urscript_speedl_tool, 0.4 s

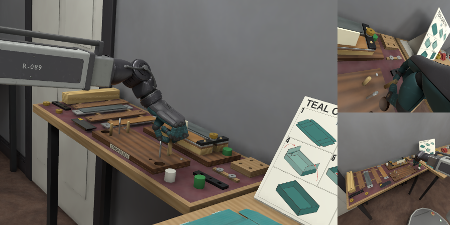R 44 455 1229, 1 100 0, 98 -1 -20, 0, tips 18 37 104, 19 57 103, 7 33 70, -8 29 65, -17 31 57. Base. Camera 527, 2 28 96, 100 -9 0

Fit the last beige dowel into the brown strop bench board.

speedl(in_tool([-0.033, -0.104, 0.032, 0.00, 0.00, 0.00]), a=5)
rq_move(255)
set_thumb([0.000, 0.000, 0.000])
set_index([0.000, 0.000, 0.000])
set_middle([0.000, 0.000, 0.000])
set_ring([0.000, 0.000, 0.000])
set_little([0.000, 0.000, 0.000])
set_base([0.000, 0.000, 0.000])
